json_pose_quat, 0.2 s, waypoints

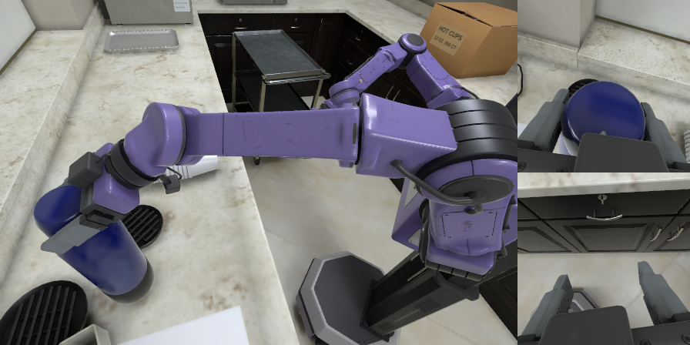R 470 -14 79, 33 46 -82, 81 -58 0, 77. L 627 589 305, 53 66 -54, 78 -63 1, 78. Camera 302 627 636, 29 -61 -74, -86 -50 7
{"right": {"position": [0.470, -0.014, 0.079], "rotation": [0.136, -0.848, -0.438, -0.267], "gripper": 0.077}, "left": {"position": [0.627, 0.589, 0.305], "rotation": [0.205, -0.789, -0.381, -0.436], "gripper": 0.078}}

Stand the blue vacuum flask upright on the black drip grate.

{"right": {"position": [0.469, -0.014, 0.079], "rotation": [0.135, -0.851, -0.432, -0.265]}, "left": {"position": [0.625, 0.587, 0.317], "rotation": [0.209, -0.788, -0.379, -0.438], "gripper": 0.069}}
